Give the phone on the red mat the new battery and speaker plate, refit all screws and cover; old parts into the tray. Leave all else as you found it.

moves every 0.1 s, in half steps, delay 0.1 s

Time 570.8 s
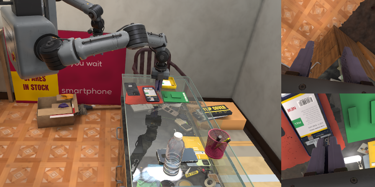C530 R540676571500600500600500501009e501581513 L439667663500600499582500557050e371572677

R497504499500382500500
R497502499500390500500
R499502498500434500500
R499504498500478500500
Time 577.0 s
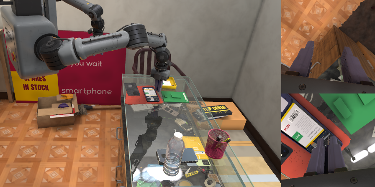C530 R540677571500600500595500468009e501581513 L440667663500600499582500557050e371572677

R497500499501382502500e500498500
R497502499500382500500e501502497
R497502499500384500500
R499502498500392500500e497490502
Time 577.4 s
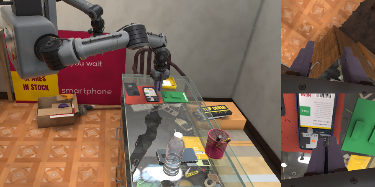C530 R539677571500600500584500554009e501581512 L440667663500600499582500557050e371572677

R500502500500434500500
R499506498500478500500
R500506500500496500500
R500506500500502500500
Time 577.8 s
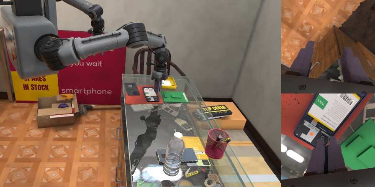C530 R539678571500600500555500583009e501580513 L440667663500600499582500557050e371572677

R500504500500522500500
R500504500500546500500
R500504500500568500500
R500504500500586500500
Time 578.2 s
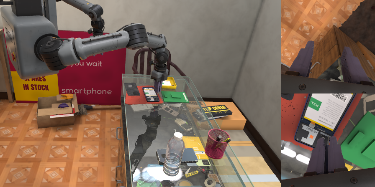C530 R539678571500600500568500573009e501581513 L440667663500600499582500557050e371572677

R500504500500604500500
R502504499500614500500e505518497
R502504499500618500500
R502504499500618500500
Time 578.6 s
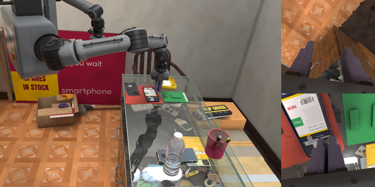C530 R540678572500600500600500496009e502585512 L440667663500600499582500557050e371572677

R503504498500618500500e502512496
R502504496500620500500
R501504497500620500500e501502497
R500504496500620500500
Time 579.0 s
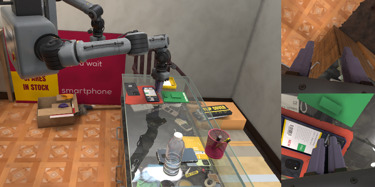C530 R540678571500600500559500419009e503589511 L440667663500600499582500557050e371572677

R500504496500618500500e500498500
R500504496500618500500
R498504497498618501500e500502500
R498504497498618501500e498496501
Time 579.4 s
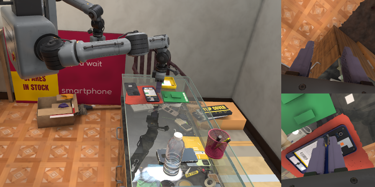C530 R541678571500600500473500404009e503589510 L440667663500600499582500557050e371572677

R496504498500618500500e501500497
R496504498500618500500e501500497
R496504498500618500500
R496504498498618501500e500502500
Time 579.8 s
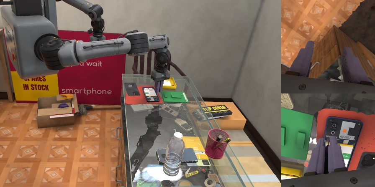C530 R540678570500600500413500451009e503588510 L440667663500600499582500557050e371572677

R497504499501618502500e500498500
R496504500500618500500e500500500
R496504500500618500500e501502502
R496504500500616500500e499496503
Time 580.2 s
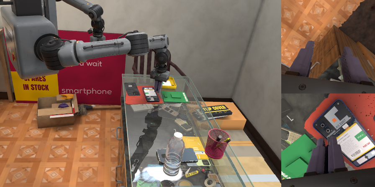C530 R540678570500600500408500538009e503588509 L440667663500600499582500557050e371572677

R497504502500606500500e498494501
R498504501501590502500
R498504501501554502500
hold
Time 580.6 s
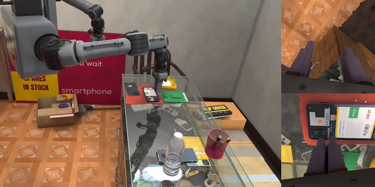C530 R539678571500600500467500594009e503588509 L440667663500600499582500557050e371572677

hold
hold
hold
hold
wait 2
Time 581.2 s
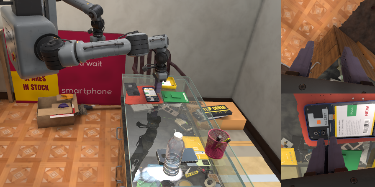C530 R539678571500600500470500595009e503589509 L440667663500600499582500557050e371572677

R499498498
R499492498500492500500
R500492500500452500500e496480505
R502496499500406500500e493472508
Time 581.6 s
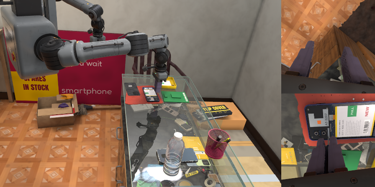C530 R539677570500600500468500595009e503588509 L439667663500600499582500557050e371572677

R503498498500386500500
R502500499500384500500
R502500499500384500500
R503500498500384500500
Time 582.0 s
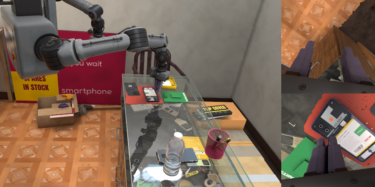C530 R539677570499600500410499543009e502583511 L440667663500600499582500557050e371572677

R504498500500384500500
R504500502500386500500e498494504
R502500503502388499500e502504499
R501502502500386500500e501504497
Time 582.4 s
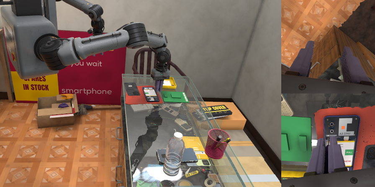C530 R540676570499600500410499457009e501580512 L440667663500600499582500557050e371572677

R501498502500384500500e499502503
R502498503500382500500e500502500
R501500502500382500500e501502502
R501500502500384500500e499498503
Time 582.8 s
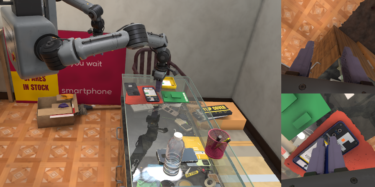C530 R540676571499600500476500403009e501581513 L440667663500600499582500557050e371572677

R499502503500384500500e500502500
R499500503500382500500e500502500
R499500503500382500500e498498501
R498500504500384500500e499500498
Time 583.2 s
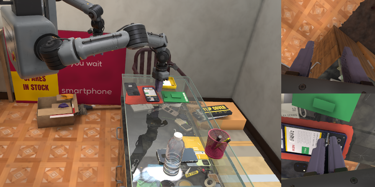C530 R540677571500600500561500421009e501581513 L440667663500600499582500557050e371572677

R497500502500384500500e501502497
R497500499500382500500e501498497
R497500499501382502500e501498497
R497502499501384502500e502504495
